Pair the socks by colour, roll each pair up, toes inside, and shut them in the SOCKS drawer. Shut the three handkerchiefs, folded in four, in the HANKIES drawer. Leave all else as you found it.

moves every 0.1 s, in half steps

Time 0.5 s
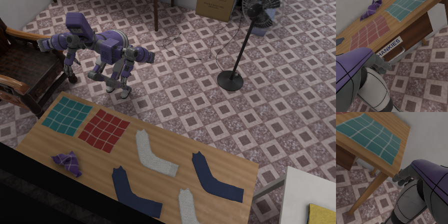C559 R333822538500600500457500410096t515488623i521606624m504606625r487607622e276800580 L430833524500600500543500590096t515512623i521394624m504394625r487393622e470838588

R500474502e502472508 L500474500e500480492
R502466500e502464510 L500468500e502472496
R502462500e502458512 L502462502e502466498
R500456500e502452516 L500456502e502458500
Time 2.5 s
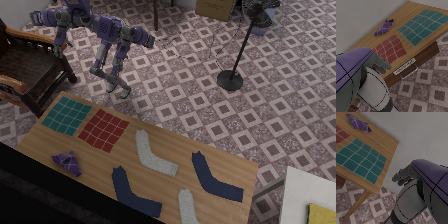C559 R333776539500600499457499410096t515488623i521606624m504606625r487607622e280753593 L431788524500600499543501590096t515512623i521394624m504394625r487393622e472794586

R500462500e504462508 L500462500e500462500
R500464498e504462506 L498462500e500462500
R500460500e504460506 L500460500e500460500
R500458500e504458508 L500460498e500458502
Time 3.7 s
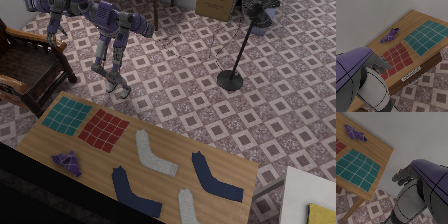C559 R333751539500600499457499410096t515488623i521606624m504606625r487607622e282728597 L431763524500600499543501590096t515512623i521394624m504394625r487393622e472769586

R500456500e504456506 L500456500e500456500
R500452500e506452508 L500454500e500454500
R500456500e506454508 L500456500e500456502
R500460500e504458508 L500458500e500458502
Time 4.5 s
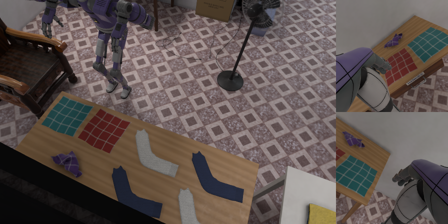C559 R333733539500600499457499410096t515488623i521606624m504606625r487607622e283709601 L431745524500600499543501590096t515512623i521394624m504394625r487393622e472751586

R500464500e504462508 L500464500e502462504
R500466500e504460510 L500464500e502460506
R500468500e504460510 L500468500e504460508
R498474500e502464510 L500476500e504462510
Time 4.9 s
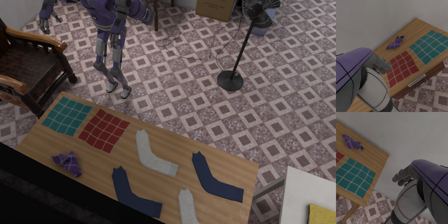C559 R333726539500600499457499410096t515488623i521606624m504606625r487607622e284701603 L431738524500600499543501590096t515512623i521394624m504394625r487393622e473742588

R498482498e502470508 L498480498e504468508
R500490498e502482506 L498488498502500500500e502480504
R500496498502500500500
R498500498 L500500500
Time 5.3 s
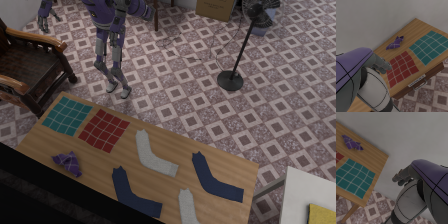C559 R333724538500600500457500410096t515488623i521606624m504606625r487607622e285696604 L430735524500600500543500590096t515512623i521394624m504394625r487393622e473737589

hold
hold
hold
hold
E504506
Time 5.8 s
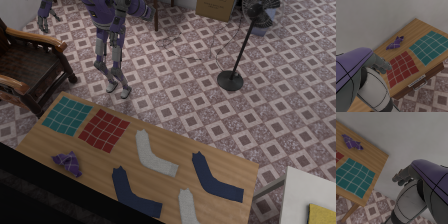C559 R333724538500600500457500410096t515488623i521606624m504606625r487607622e285697604 L430735524500600500543500590096t515512623i521394624m504394625r487393622e473737589

E516525
E531547
E538558
E530547
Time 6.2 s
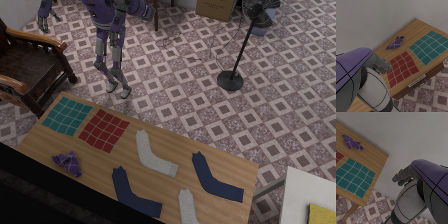C559 R333724538500600500457500410096t515488623i521606624m504606625r487607622e285696604 L430735524500600500543500590096t515512623i521394624m504394625r487393622e473737589

hold
hold
hold
hold
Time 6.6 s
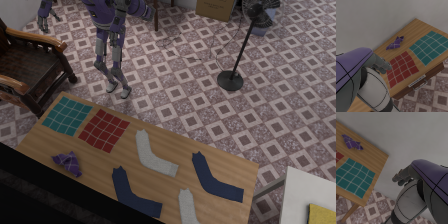C559 R333724538500600500457500410096t515488623i521606624m504606625r487607622e285696604 L430735524500600500543500590096t515512623i521394624m504394625r487393622e473737589

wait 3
E512508
E539525
E572547
E598565
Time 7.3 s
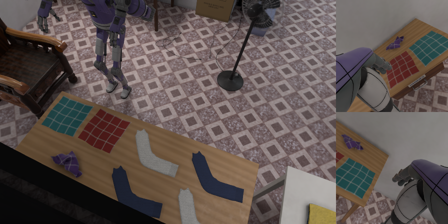C559 R333724538500600500457500410096t515488623i521606624m504606625r487607622e285696604 L430735524500600500543500590096t515512623i521394624m504394625r487393622e473737589

E607571
E595563
E566544
hold
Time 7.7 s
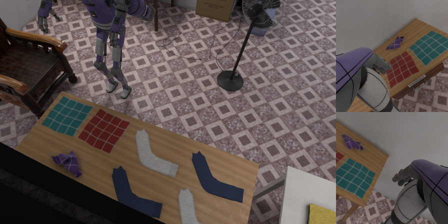C559 R333723538500600500457500410096t515488623i521606624m504606625r487607622e285696604 L430735524500600500543500590096t515512623i521394624m504394625r487393622e473737589

hold
hold
hold
hold
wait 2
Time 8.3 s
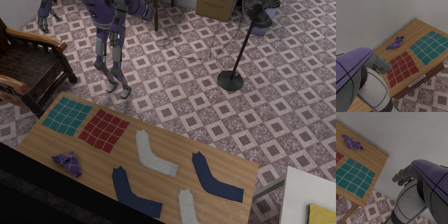C559 R333723538500600500457500410096t515488623i521606624m504606625r487607622e285696604 L430735524500600500543500590096t515512623i521394624m504394625r487393622e473737589

E489502
E464508
E430515
E398523
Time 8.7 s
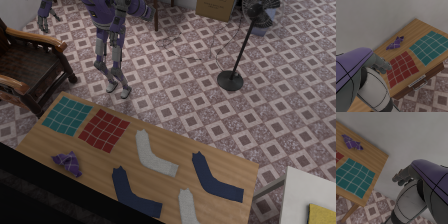C559 R333723538500600500457500410096t515488623i521606624m504606625r487607622e285696604 L430735524500600500543500590096t515512623i521394624m504394625r487393622e473737589

E377527
E368529
E376528
E399523
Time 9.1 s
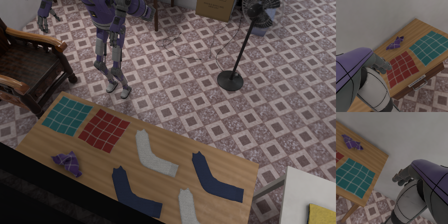C559 R333723538500600500457500410096t515488623i521606624m504606625r487607622e285696604 L430735524500600500543500590096t515512623i521394624m504394625r487393622e473737589

E434515
hold
hold
hold
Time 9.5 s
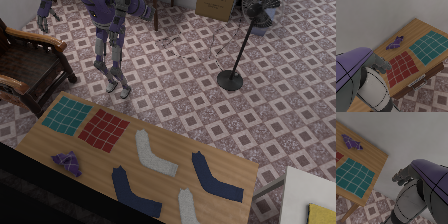C559 R333723538500600500457500410096t515488623i521606624m504606625r487607622e285696604 L430735524500600500543500590096t515512623i521394624m504394625r487393622e473737589

hold
hold
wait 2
R500508500 L500506498
R500522498e495518493 L499520496502500500500e495522493
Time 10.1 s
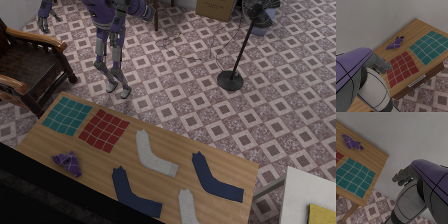C559 R333725538500600500457500410096t515488623i521606624m504606625r487607622e285697604 L430736523500600500543500590096t515512623i521394624m504394625r487393622e473738589

R499536496502500500500e494534489 L499534496e492542487
R499546496e492546485 L500544498e492556485
R500548500e490548487 L500550500e492560487
R500542502e493544491 L500542502500500498500e492556487
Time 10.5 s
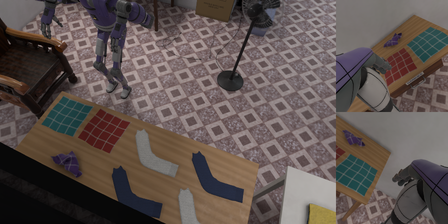C559 R333735538500600501457501410096t515488623i521606624m504606625r487607622e283706601 L430746523500600501543499590096t515512623i521394624m504394625r487393622e472749586

R500540500e495544491 L500540502e494552487
R500538500e495546491 L500540500500500500500e494552489
R500536502e497542492 L500538500e495550491
R500538502e497542492 L500538502e495548491
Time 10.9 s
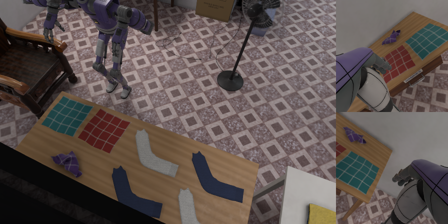C559 R333744538500600501457501410096t515488623i521606624m504606625r487607622e282716599 L430755523501600501543499590096t515512623i521394624m504394625r487393622e470760583

R500538500e497542492 L500540502e495548491
R502536500e497540494 L500538500e495546493
R502538502e497540494 L500538500e495546493
R500540502e495540495 L500540500e495548493
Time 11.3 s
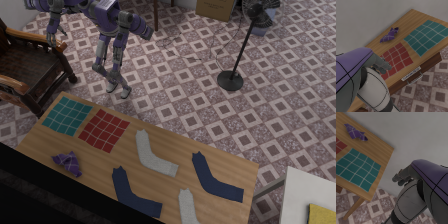C559 R333753538500600501457501409096t515488623i521606624m504606625r487607622e281725597 L430764523501600501543499590096t515512623i521394624m504394625r487393622e469771582

R500536500e495538495 L500538500e495544495
R500530500e497532496 L500530500e497538494
R500530500498500500500e497532496 L500530500498500500500e497540494
R500528502e497532496 L500528502e497538492
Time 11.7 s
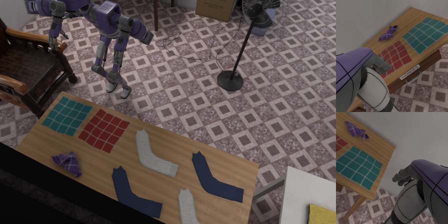C559 R333760538500600500457500410096t515488623i521606624m504606625r487607622e280732596 L430771523500600500543500590096t515512623i521394624m504394625r487393622e468780580

R500518502e500524498 L500520502e497528492
Le497510492
L500500500
hold
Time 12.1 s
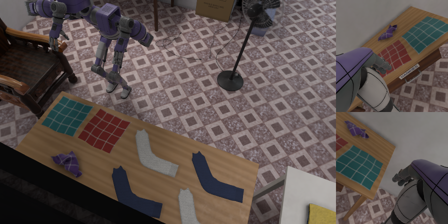C559 R333761538500600500457500410096t515488623i521606624m504606625r487607622e280735596 L430772524500600500543500590096t515512623i521394624m504394625r487393622e468784579

hold
R500502500
hold
B500501500
B501503500
B502504500
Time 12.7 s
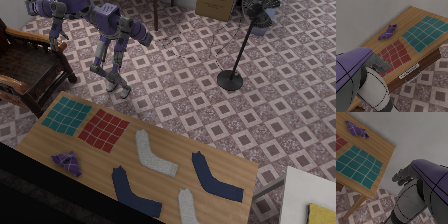C559 R333761538500600500457500410096t515488623i521606624m504606625r487607622e281735596 L431772523501600500543500590096t515512623i521394624m504394625r487393622e468784578

B502506500
B502507500
B502509500
B503511500
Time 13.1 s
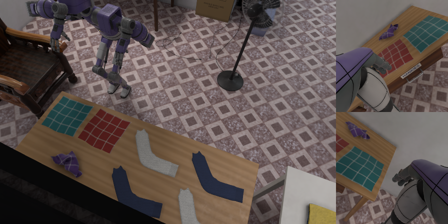C559 R336761536500600500457500410096t515488623i521606624m504606625r487607622e283735594 L433772521501600500543500590096t515512623i521394624m504394625r487393622e470784576

B504512500
B505513500
B505515500
B505517500
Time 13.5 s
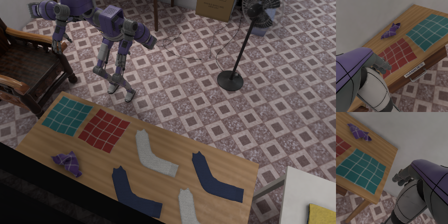C559 R340761532500600500457500410096t515488623i521606624m504606625r487607622e288736589 L437772517501600500543500590096t515512623i521394624m504394625r487393622e475784572

B505518500
B506519500
B507521500
B507522500
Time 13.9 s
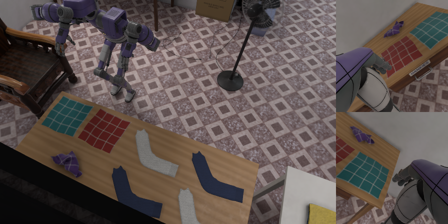C559 R347761526500600500457500410096t515488623i521606624m504606625r487607622e294736583 L444772511501600500543500590096t515512623i521394624m504394625r487393622e482784566

B507523500
B508525500
B508527500
B508527500
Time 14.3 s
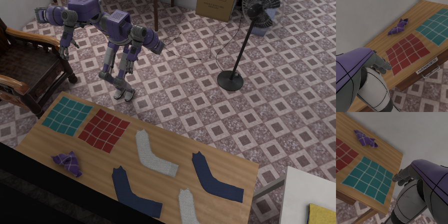C559 R355761518500600500457500410096t515488623i521606624m504606625r487607622e303736576 L452772503501600500543500590096t515512623i521394624m504394625r487393622e490784558

B509528500
B509529500
B509531500
B510532500
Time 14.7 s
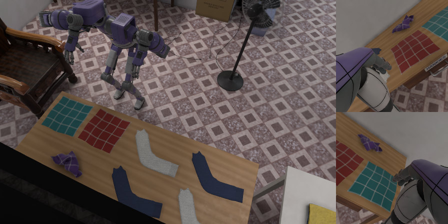C559 R365761509500600500457500410096t515488623i521606624m504606625r487607622e313736567 L462772494501600500543500590096t515512623i521394624m504394625r487393622e500784549

B511533500
B511534500
B511535500
B511536500
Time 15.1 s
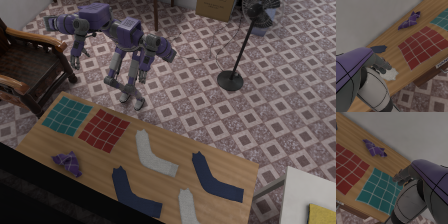C559 R376761498500600500457500410096t515488623i521606624m504606625r487607622e324736556 L474772483501600500543500590096t515512623i521394624m504394625r487393622e511784539

R502500500 B511536500
B511536500
B512537500
B512538500
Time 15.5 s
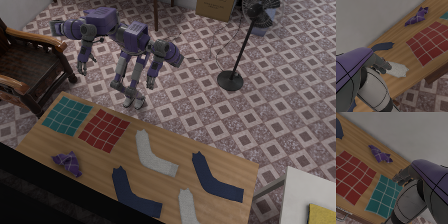C559 R389761487500600500457500410096t515488623i521606624m504606625r487607622e337736544 L486772472501600500543500590096t515512623i521394624m504394625r487393622e524784527

B512538500
B512538500
B512539499
B512539499
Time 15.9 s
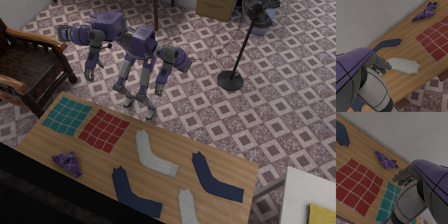C559 R402761474500600500457500410096t515488623i521606624m504606625r487607622e350735532 L500772460501600500543500590096t515512623i521394624m504394625r487393622e537784515

B512540500
B513541500
B513541500
B513541500
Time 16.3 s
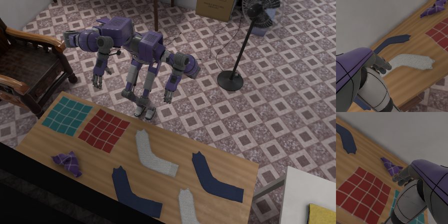C559 R416761462500600500457500410096t515488623i521606624m504606625r487607622e364735520 L513772447500600500543500590096t515512623i521394624m504394625r487393622e551784502

B512540500
B512540500
B513541500
B513541500
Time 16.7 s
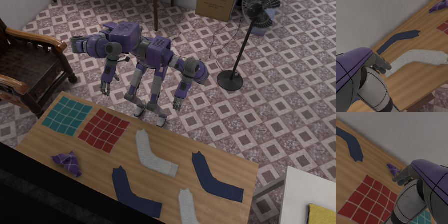C559 R430761449500600500457500410096t515488623i521606624m504606625r487607622e377735507 L527772435501600500543500590096t515512623i521394624m504394625r487393622e565784489

B513541500
B512539500
B512539500
B512539500
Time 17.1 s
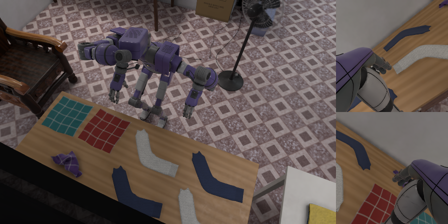C559 R443761437500600500457500410096t515488623i521606624m504606625r487607622e391736495 L541772422501600500543500590096t515512623i521394624m504394625r487393622e578784477

B512539500
B512538500
B512538500
B512537500
